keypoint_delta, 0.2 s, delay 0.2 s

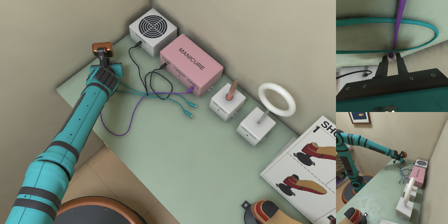R -227 978 618, -8 68 73, -99 0 -11, 23. Camera 1844, 0 92 39, 100 0 0

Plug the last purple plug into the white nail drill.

R500501500477501497522501502
